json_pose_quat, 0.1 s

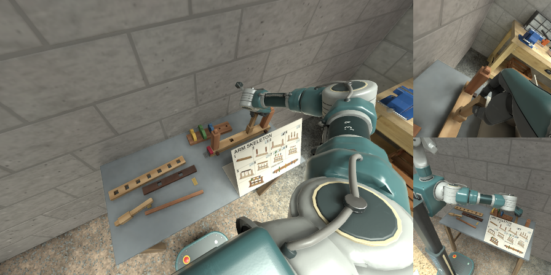R 521 -527 217, 14 -5 -99, -1 -100 5, 7, tips 16 31 125, 15 59 126, 7 45 63, -10 43 56, -22 41 51. Base. Head -27 56. Camera 116 -38 867, 50 -25 -83, -45 -89 0
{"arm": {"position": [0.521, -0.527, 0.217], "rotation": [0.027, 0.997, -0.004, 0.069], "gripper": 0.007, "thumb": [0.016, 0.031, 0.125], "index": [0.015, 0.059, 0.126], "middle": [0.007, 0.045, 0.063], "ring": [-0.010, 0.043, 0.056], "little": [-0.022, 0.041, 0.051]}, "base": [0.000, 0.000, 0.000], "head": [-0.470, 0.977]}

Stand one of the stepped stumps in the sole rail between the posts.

{"arm": {"position": [0.521, -0.527, 0.216], "gripper": 0.000, "thumb": [0.018, 0.053, 0.117], "index": [0.019, 0.036, 0.117], "ring": [-0.010, 0.043, 0.057]}}
